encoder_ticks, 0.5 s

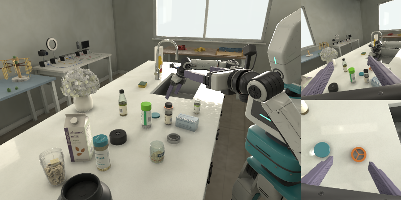R joints 71 115 -62 107 -97 83 52, 293 -664 131, 21 -33 -92, -85 -53 0, 99. L joints 91 30 -46 96 -63 53 -14, 445 -64 478, 9 -99 -12, -100 -9 0, 98. Torso joints 372. Base. Camera 818 550 686, -26 -87 -41, -96 30 -1
2850,3356,1338,3261,941,2989,2641,99,3082,2391,1522,3140,1327,2649,1888,98,372,0,0,2048

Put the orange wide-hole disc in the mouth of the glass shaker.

2837,3374,1282,3206,956,2956,2649,99,3082,2391,1522,3140,1326,2649,1888,98,373,0,0,2048
